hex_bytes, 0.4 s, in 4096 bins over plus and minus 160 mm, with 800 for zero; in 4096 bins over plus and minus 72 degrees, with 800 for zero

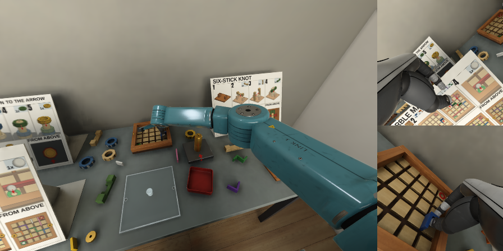R -132 462 479, 0 100 7, -19 -7 98, 0, tips 15 36 125, 16 56 126, 6 44 69. L -480 174 88, 0 100 0, 24 0 -97, 6, tips 15 -31 124, 16 -62 125, 6 -44 74. Base. Head -14 41. Camera 501, 0 66 75, 100 0 0

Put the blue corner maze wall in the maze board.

7FA81B6778007FF80EECC7FD7A68017F2866800800800813800800800800800800EE2800800800800800800800800800800800800800800
